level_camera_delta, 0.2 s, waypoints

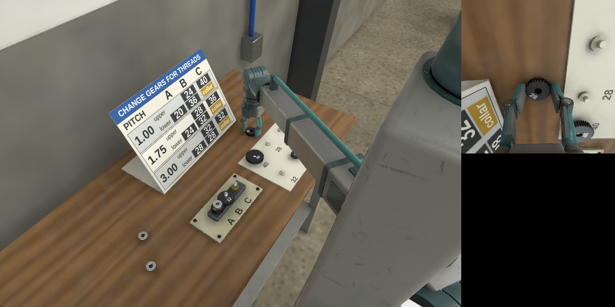R 82 816 881, 0 100 0, 82 0 -57, 44. Camera 833, 0 73 68, 100 -1 0

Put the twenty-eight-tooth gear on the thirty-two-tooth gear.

R500496500500500500490
